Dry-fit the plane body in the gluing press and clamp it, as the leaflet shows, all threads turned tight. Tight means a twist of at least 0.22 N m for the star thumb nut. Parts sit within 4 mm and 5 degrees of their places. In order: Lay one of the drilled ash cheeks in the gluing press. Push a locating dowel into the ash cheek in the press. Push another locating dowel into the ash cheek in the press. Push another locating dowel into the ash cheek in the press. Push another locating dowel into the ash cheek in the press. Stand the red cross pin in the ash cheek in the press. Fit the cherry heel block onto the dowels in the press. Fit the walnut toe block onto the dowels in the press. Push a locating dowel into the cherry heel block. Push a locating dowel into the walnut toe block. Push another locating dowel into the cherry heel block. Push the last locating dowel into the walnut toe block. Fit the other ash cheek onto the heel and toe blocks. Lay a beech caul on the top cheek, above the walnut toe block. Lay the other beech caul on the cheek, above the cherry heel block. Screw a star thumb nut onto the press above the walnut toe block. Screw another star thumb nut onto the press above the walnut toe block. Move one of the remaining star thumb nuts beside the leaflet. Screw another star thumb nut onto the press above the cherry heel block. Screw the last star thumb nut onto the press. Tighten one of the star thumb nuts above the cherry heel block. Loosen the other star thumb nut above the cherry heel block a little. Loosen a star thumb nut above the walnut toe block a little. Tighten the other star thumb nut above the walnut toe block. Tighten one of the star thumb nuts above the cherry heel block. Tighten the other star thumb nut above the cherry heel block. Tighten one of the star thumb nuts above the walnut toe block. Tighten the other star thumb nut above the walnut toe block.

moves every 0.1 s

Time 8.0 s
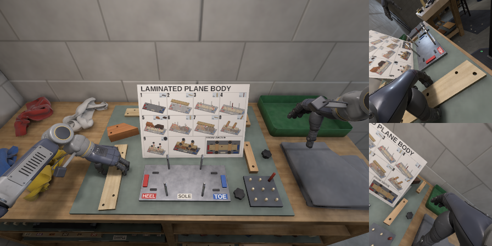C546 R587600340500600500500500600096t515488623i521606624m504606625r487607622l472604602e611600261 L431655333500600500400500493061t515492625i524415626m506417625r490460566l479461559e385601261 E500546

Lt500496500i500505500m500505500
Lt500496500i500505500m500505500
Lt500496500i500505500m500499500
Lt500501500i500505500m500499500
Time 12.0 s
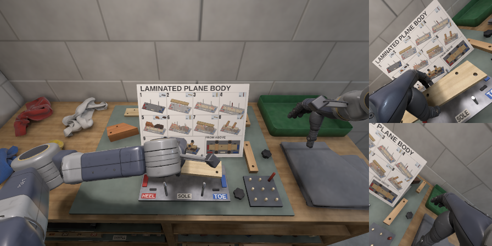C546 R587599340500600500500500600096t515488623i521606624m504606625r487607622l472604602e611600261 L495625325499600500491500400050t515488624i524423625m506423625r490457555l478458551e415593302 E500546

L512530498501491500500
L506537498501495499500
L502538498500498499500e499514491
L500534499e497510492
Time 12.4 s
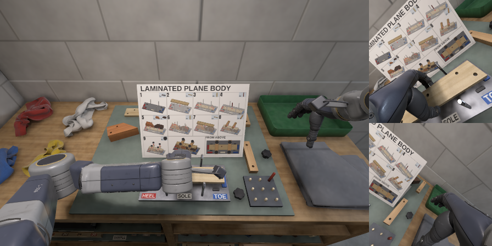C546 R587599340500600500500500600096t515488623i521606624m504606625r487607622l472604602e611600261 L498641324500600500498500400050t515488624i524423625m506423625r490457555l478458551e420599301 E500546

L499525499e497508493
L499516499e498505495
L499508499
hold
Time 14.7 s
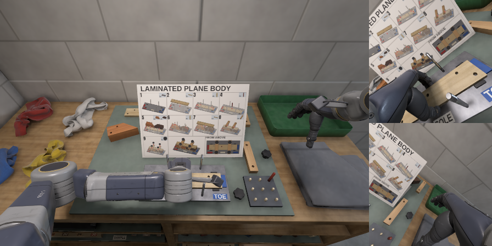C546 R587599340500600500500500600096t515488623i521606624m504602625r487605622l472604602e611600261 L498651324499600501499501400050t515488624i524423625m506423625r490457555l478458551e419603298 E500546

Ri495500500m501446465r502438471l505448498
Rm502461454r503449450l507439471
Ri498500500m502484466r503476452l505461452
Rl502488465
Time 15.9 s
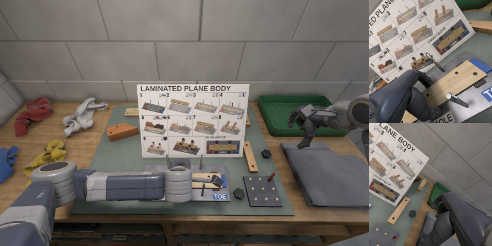C546 R584605337499600500506500600040t515507621i515582616m506544574r490540566l478539560e609605259 L498651324499600501499501400057t515491624i524419625m507419625r490457555l478458551e419603298 E500546

R487520489500507499500t500509486i501491492 L499495499t500504500m500493500r500502506l501502505
R487521488500507500500t500511491i501490497 L499486499r500501504l500501503
R487521488500508500500t501510497i501494499 L499473499t500499500r500503504l500502505e502490508
R486522488500508500500t502511499i501495500 L499461499r500501505l500500503e503486511
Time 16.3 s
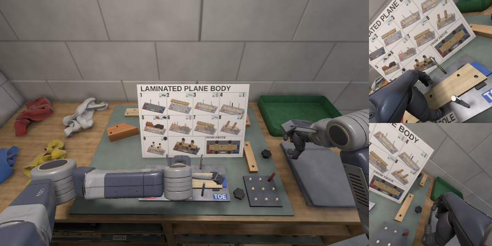C546 R579615333500600500518500598021t516521607i517570607m506544574r490540566l478539560e603613254 L498645324499600501499501400067t515495624i524413625m507413625r490460561l478460555e420601299 E500546

R486523487500508500500t501503500i500499500e485517486 L494456499e500485510
R486523487500508500500t500503498i501492497m500500499r500501499l501500499 L486457499r500499503l500500502e493484507
R486523488500508500500t499496500i500497500m499500500r500501500l501500500 L475463499e481486500
R486523488500508500500t500502500m500500501 L463471498499499500500r500500501e469489490
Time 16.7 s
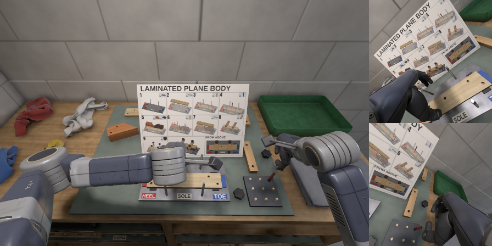C546 R573625328499600500529500596013t517526606i518564606m506544574r490540565l479539559e595621247 L492627324499600501499501400066t515494625i524413625m507412625r490460565l478460558e416595302 E500546

R486523487500508499500t501507498i501494498m500500499r499500500l500500499 L455479498l501501501e459493480
R486523487500507499500t502519492i503483491m500500497r500500497l500500497 L451485498e454496471
R486523488500507500500t500501500i500499500m500500501r500499500l500499500 L449489498500500500500e453496463
R487522488500508500500t499494503i498508504m500500502r500500501l500500501 L449490498e455496456
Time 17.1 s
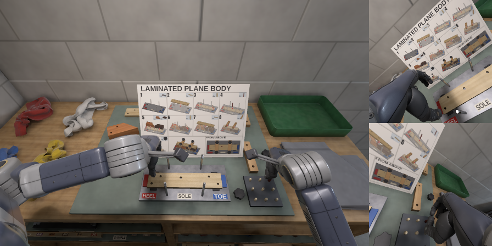C546 R567635323500600500540500592000t518537602i519555603m506543572r490540564l479539558e584628239 L472620324500600500500500400066t515494625i524413625m507412625r490460566l479461559e397593290 E500546

R488521488500507500500i498511505r500500502e490504485 L449490498e459496451
R489519489500506500500t500496502e507496490 L449490498e464496447
R491518490499506500500e515492494 L450491498e471497444
R491517491499506500500e517490498 L450492498e476497443
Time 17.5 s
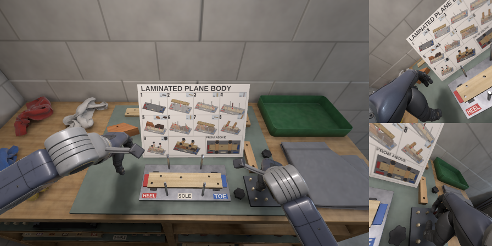C546 R563644319500600500550500587011t517528606i518565608m506543574r490540566l479539559e585627234 L450616324500600500499500400066t515494625i524413625m507412625r490460566l479461559e382591267 E500546

R493515493500504500500e516492500 L449493498e483497443
R496512495500502500500e512494501 L448493498e490498446
R498510496500502500500e509495501 L449493498e495499451
R498509497e509494502 L449494498e499498457
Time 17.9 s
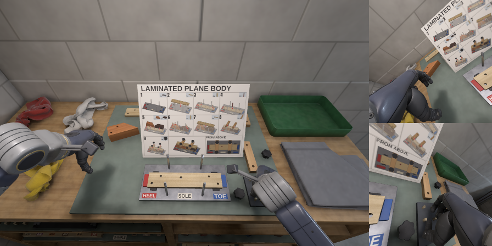C546 R560650317500600500554500584011t517528607i518565608m506543574r490540566l479539559e591624234 L427613323500600500500500400066t515494625i524413625m507412625r490460566l479461559e377590243 E500546

R499506498e507496502 L452494498e501498465
Re503498501 L456494498e502498473
L464495498500500500500e502498481
L472497498e501497486
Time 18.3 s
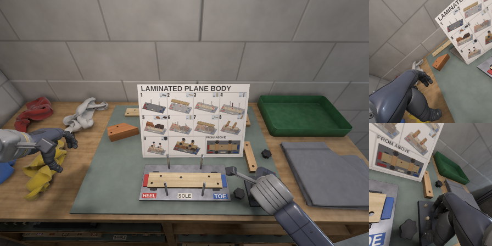C546 R560651316500600500554500584011t517528607i518565608m506543574r490540566l479539559e593623234 L408611323500600500500500400066t515494625i524413625m507412625r490460566l479461559e377589231 E500546

L482498498e501498493
L493498499
L499499499
hold
hold
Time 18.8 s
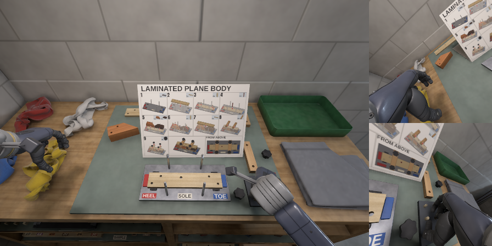C546 R560651316500600500554500584011t517528607i518565608m506543574r490540566l479539559e592623234 L403610322500600500500500400066t515494625i524413625m507412625r490460566l479461559e377589228 E500546

R500500499
hold
R500500498 L503500499
hold
hold
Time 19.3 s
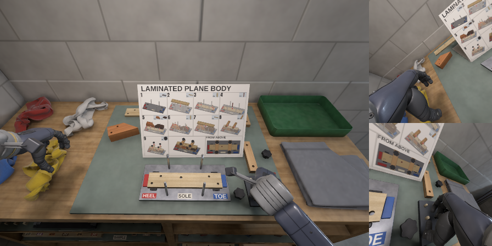C546 R560652316500600500554500584011t517528607i518565608m506543574r490540566l479539559e593623234 L404611323500600500500500400066t515494625i524413625m507412625r490460566l479461559e377589229 E500546

hold
R502505500t500505500i500495500e504497501
R503510500500501501500e509494501
R502510499i501495500e510493502
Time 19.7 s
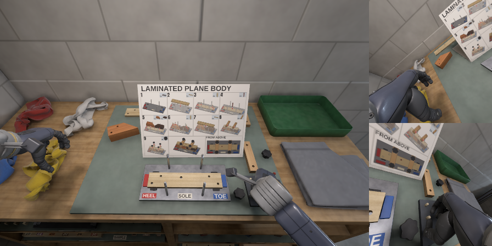C546 R560654316500600500555500584005t517532607i518561608m506543574r490540566l479539559e595621234 L404611323500600500500500400066t515494625i524413625m507412625r490460566l479461559e378589229 E500546

R501507499t500502500i501495500e508494503
R501504499i501495500e505496502
Rt500502500i500495500
Rt500503500i500495500
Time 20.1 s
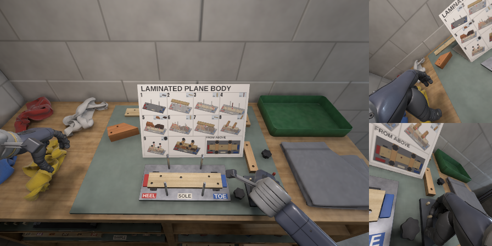C546 R560656316500600500555500584001t517534607i519556608m506543574r490540566l479539559e597620235 L404610323500600500500500400066t515494625i524413625m507412625r490460566l479461559e377589229 E500546

Rt500503500i500495500
Rt500500499i500499499
Rt501503497i501497497m500500498r500500498l500500499
Rt501505496i501495496m500500497r500500497l501500497
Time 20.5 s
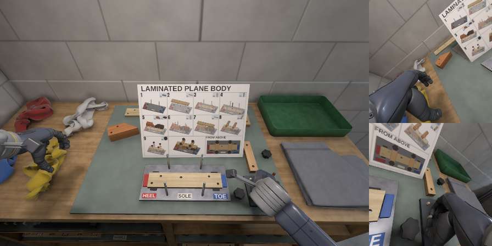C546 R560656316500600500555500584000t518535606i519554607m506543573r490540565l479539559e597620235 L404611323500600500500500400066t515494625i524413625m507412625r490460566l479461559e377589229 E500546

Rm500500497r500500497
Rt500506498i501494498m500500497r500500497l501501497
R500495499m500500497r500500497e502498504
R500491499i501494497m500500497r500500497l500500498e506496508
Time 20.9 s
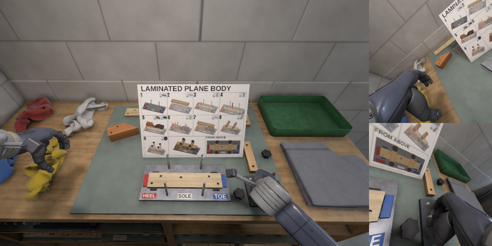C546 R560655316500600500555500584000t517536606i519554608m506544569r490540561l479540555e597619235 L404611322500600500500500400066t515494625i524413625m507412625r490460566l479461559e377589229 E500546

R501487499m500500497r500500497l500500498e508494511
R501485499e505497509
R500489499m500500497r500501497l500501498e501499505
hold
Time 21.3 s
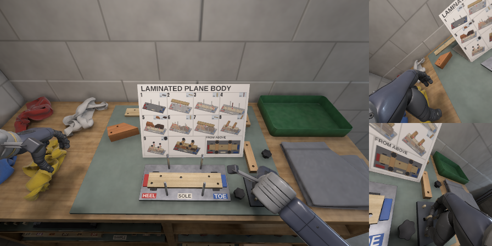C546 R560650316499600500555500584000t517536606i519554608m507544566r490541558l479541553e600618238 L404610322500600500500500400066t515494625i524413625m507412625r490460566l479461559e377589229 E500546

Rm500500497l500501498
Rm500501498r499501499
R500499500
R493495502
R483489505501501500500t501505498m500501499r500502499
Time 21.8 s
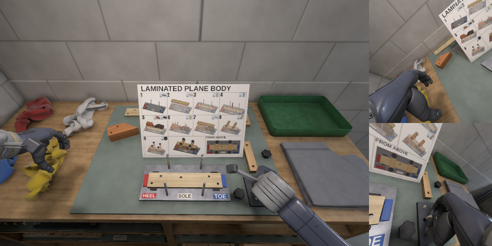C546 R559649317499600500555500584000t517536606i519554608m507545563r490541556l478541551e598619240 L404610323500600500500500400066t515494625i524413625m507412625r490460566l479461559e377589229 E500546

R471483508502503499500
R463480510502504499500e455526535
R461484510502504500500e446526527
R463491509502503499500e456516524
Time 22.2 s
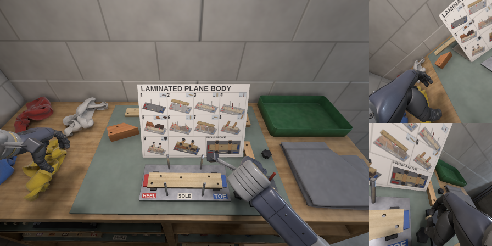C546 R545642321500600503559498581000t517536606i519554608m507545562r490543556l478541551e581629253 L404611322500600500500500400066t515494625i524413625m507412625r490460566l479461559e378589229 E500546

R463498508502503499500e468506527
R461505510503503500500t501504498i501495497
R464509510503503500500i501496497
R470509508502502500500i501495497
